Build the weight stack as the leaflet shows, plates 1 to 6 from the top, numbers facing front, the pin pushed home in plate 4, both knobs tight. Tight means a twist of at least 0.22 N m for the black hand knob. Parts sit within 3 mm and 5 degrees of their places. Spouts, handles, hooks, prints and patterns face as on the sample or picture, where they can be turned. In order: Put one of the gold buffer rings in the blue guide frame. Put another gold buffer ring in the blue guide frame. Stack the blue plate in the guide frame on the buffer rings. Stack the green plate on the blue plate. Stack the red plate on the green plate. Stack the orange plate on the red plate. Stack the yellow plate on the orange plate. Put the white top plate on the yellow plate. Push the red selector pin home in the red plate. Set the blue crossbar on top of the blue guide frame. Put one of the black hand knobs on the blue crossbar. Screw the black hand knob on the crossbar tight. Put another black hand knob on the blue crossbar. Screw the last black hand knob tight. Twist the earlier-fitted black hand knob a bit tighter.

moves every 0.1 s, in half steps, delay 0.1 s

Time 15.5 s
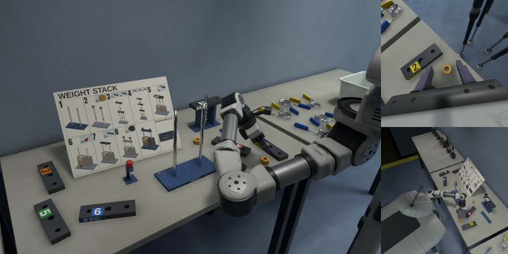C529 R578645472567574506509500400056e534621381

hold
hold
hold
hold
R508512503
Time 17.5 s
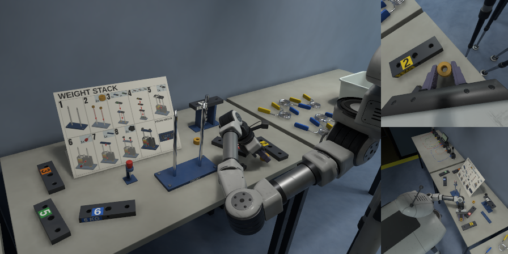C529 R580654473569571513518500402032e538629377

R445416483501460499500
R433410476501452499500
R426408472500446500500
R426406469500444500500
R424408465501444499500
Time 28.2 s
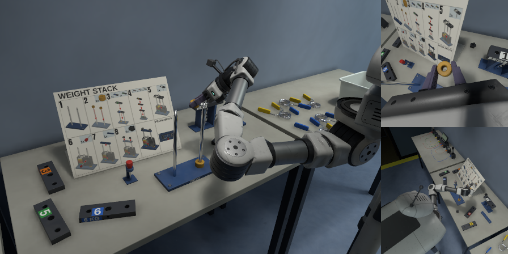C529 R507606487431567525534500594032e528598391

R483418402499492496500
R484436394500494494500e551470406
R481458385499496496500e564478396
R485472384e565502401
R489488397499500499500e555524419
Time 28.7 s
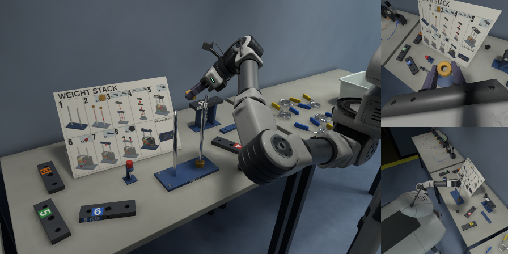C529 R502589459431570520528500596032e541580366

R490500415497498497500
R494502450
hold
R500500500500500500500
hold
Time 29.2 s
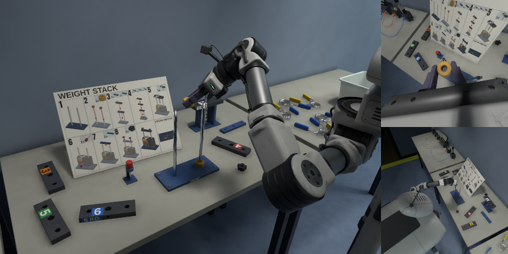C529 R501588445432571519527501596032e550585353

R496500501
R482502504
R467504506
R462504509
R464504509
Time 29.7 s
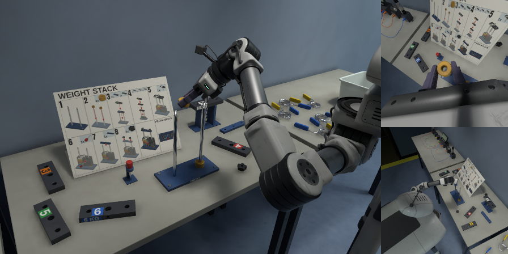C529 R495589446432571519527500596032e548585354

R473508507
R484512504
R493520501
R500526500
R501534499
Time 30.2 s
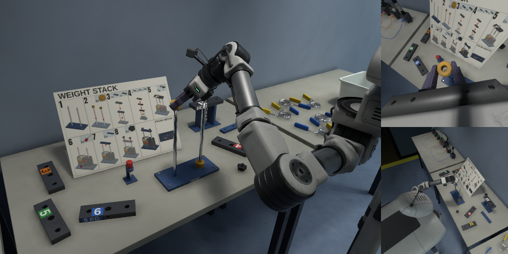C529 R491592447432571519527500596032e547587355

R500542500
R499556499
R500570500
R500586500
R500596500
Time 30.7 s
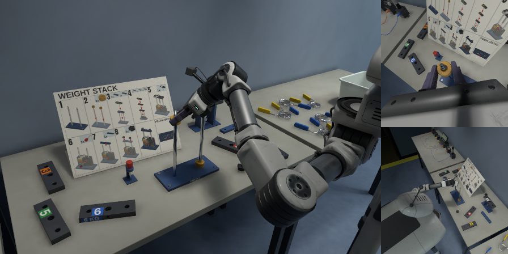C529 R491607447432571519527500596032e548594353

R499602499
R499604499
R500606497
R500604497
R500602497
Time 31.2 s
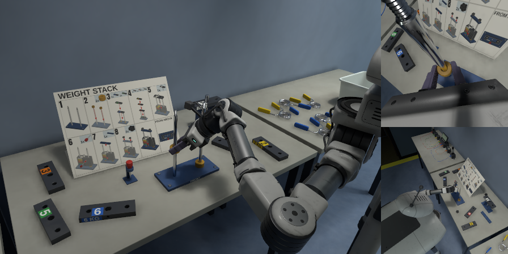C529 R491634447432570519527500596032e552610350

R500596497
R500582497
R500564497e511526500
R500544497
R500526497
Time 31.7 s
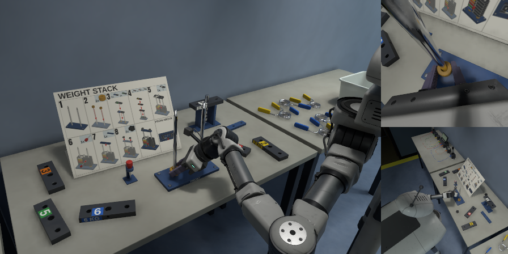C529 R491655447432570520527500596032e557623349

R499512499
hold
hold
R500504497499498499520
hold
hold
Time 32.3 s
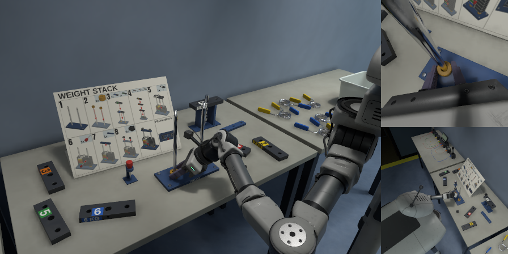C529 R491657447431570519527500596032e557624349

R499504499499500499500
hold
hold
R508498503
R521488499
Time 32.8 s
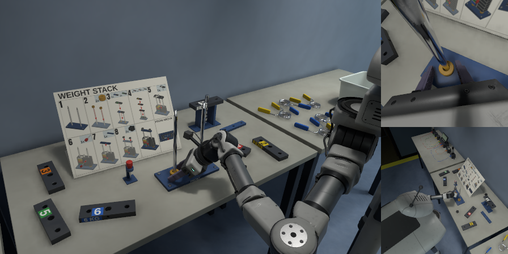C529 R491657446431570519527500596052e557624349

R536474491499500499500
R541464482
R533464468497498491520
R516472451496498482500
R491480431493494470500
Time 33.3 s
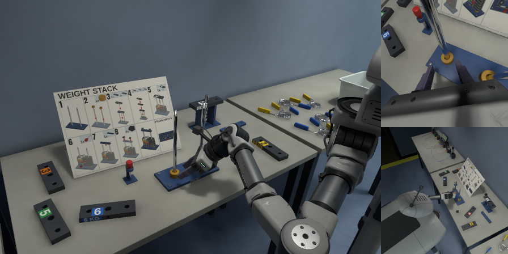C529 R500650441435574517526500597052e561621345

R465488414491492459500
R442494414490490452500
R428498422490488449500
R418498438492484449500
R406500452494480453500
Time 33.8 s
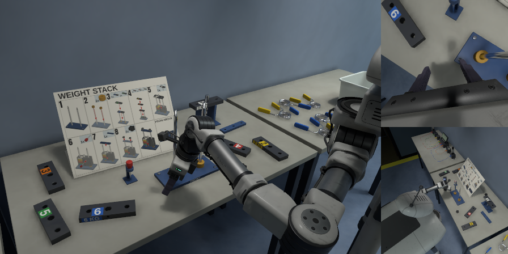C529 R487648420468595506518500598072e559608344

R399502461495476460500
R393506467496474470500
R392508468499472479500
R395510466499470487500
R404510464499472493500
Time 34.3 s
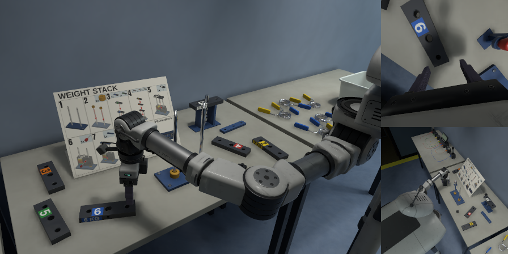C529 R460649411498600501495499600072e540600363

R420508469499476499500
R444504476499482501500
hold
hold
R500502497
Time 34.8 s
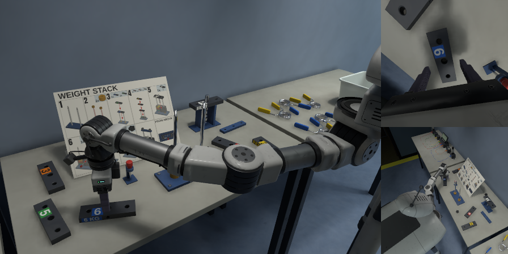C529 R445650405500600500480500598072e531598380

hold
R499502499
R499504499
R499518499
R496532499
R496542499
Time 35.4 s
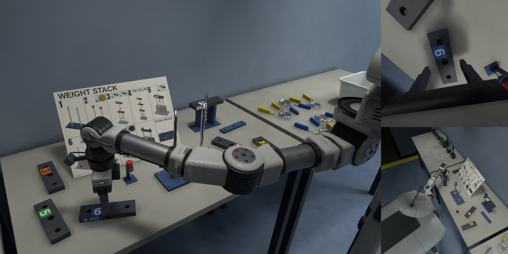C529 R445652405500600500480500598072e531599380

R497542500
R500536500
R500526500500500500460
R500514500500500500460
R500506500500500500460
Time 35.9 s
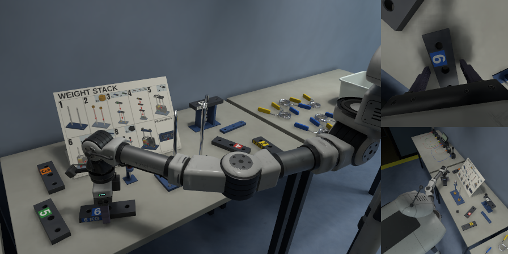C529 R445661405500600500480500598072e531603380

hold
R500500500500500500460
R500500500500500500460
R499500499500500500490
R500500500500500500490
R500496500500500500490
R503480500
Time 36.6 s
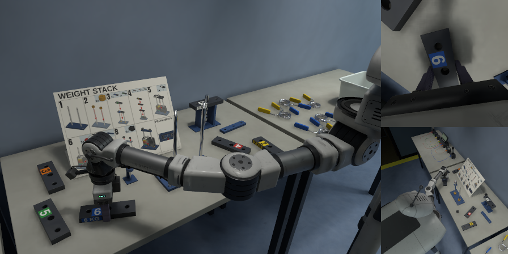C529 R444662405500600500480500598050e531604380

R508460503500498500500
R521434510500492500500
R538414519500486500500
R556408526500482500500
R572412531500478500500
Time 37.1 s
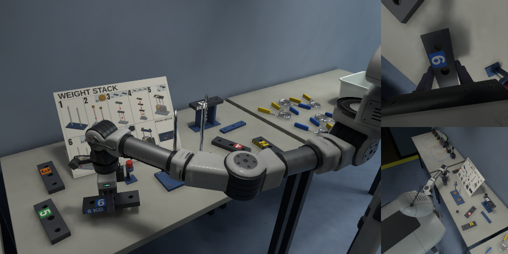C529 R450649407500600500473500596050e534597373

R581414533501478501500
R586412534501480501500e531460454
R589412531501482499500e532440461
R590414533501484499500e537420467
R590414533501486499500e536426474
